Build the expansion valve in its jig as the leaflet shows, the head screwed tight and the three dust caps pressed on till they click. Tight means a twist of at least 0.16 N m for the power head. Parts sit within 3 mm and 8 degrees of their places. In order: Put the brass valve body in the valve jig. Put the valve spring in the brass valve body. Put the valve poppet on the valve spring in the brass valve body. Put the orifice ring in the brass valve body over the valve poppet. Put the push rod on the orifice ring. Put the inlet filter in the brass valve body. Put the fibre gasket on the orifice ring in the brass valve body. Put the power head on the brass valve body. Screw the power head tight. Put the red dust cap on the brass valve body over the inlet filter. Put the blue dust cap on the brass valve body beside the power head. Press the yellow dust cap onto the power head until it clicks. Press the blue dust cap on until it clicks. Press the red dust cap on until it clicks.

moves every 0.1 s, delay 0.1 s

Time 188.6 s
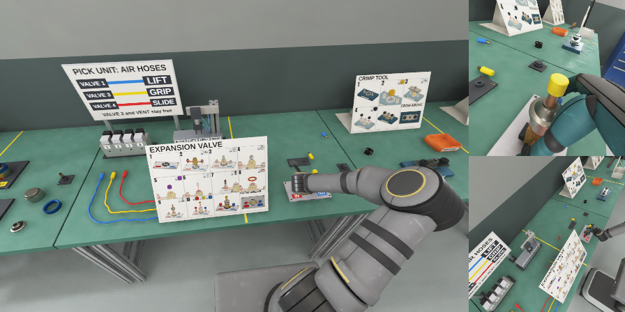C546 R580668377497586551599494515080t511488602i518593603m502593605e583576298

R510482477500488502500t500501500e517489455
R512487472500482502500t502498500m502501500e519491447
R512495471499478502500m504502499e520498444
R512501471499475502500e520505443
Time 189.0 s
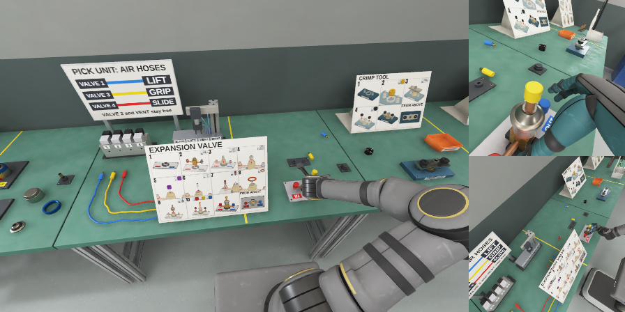C546 R583663371489586550596496527080t511488602i518592603m500591605e587573288

R511505472499474502500t501499499e519510443
R511507473500473502500e517514445
R511509474500474502500e513516449
R511511475499474502500e510516454
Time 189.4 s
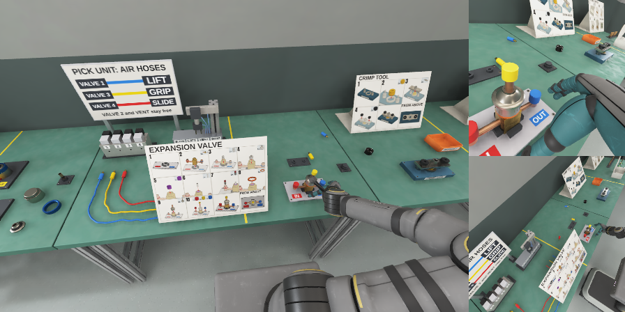C546 R586665363475586545585498552080t512487602i518592603m503593604e593575271

R510511477499476501500e506515463
R508510481499480501500e504511473
R506508486500485501500
hold
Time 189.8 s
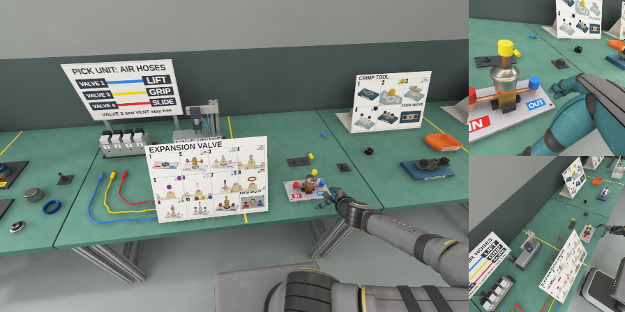C546 R588668355463586535569500573080t512487601i518592603m503593604e595580257

hold
hold
hold
hold
hold
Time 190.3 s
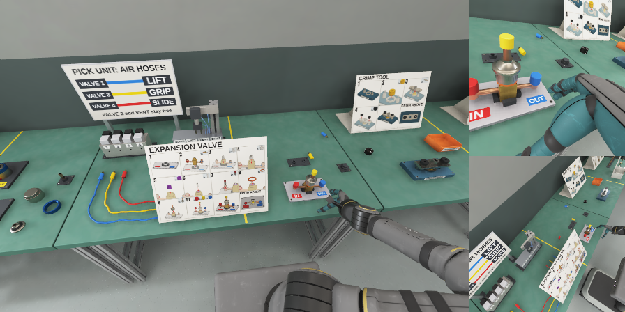C546 R589669354461586534566500575080t512487601i518592603m503593604e596581256

hold
hold
R499501501
hold
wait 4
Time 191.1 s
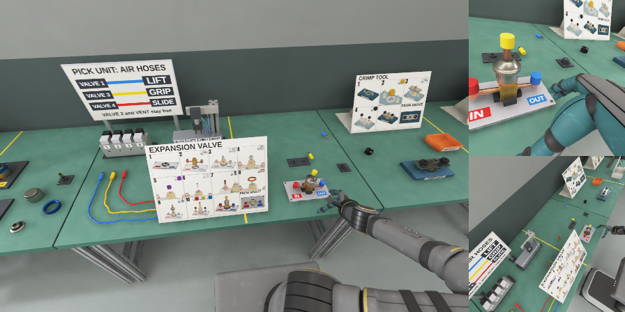C546 R589669354461586534566500575080t512487601i518592603m503593604e596581256

hold
hold
hold
hold
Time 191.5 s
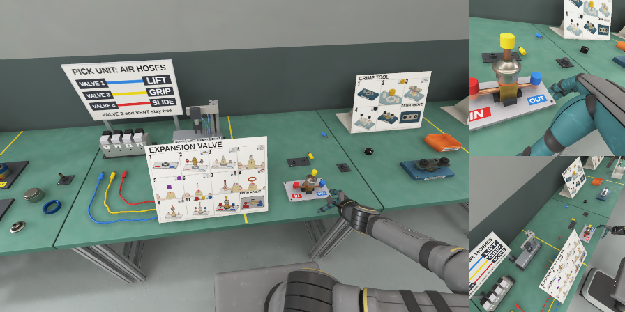C546 R589669354461586534566500575080t512487601i518592603m503593604e596581256

hold
